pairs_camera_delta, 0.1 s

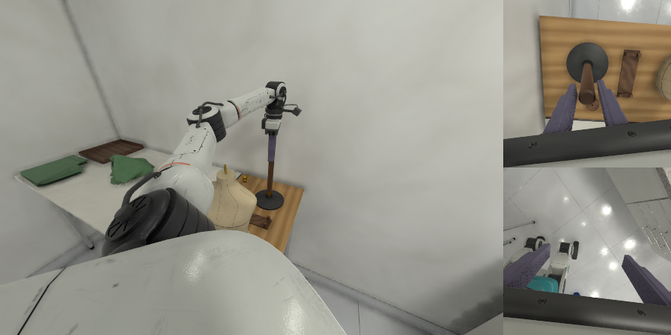R 352 294 -125, 0 86 50, 34 47 -81, 128. L 86 -49 726, 0 86 50, -23 49 -84, 36. Base. Head 70 30. Camera 566, 0 -86 -50

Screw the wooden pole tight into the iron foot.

R: position x=+0 y=+0 z=+0 | L: position x=+0 y=+0 z=+0 rotation rx=-0.5 ry=-6.9 rz=-4.0 grip=-36 | base forward=+0 left=+0 turn_left=+0.0 | head pan=-0.1 tilt=+0.0
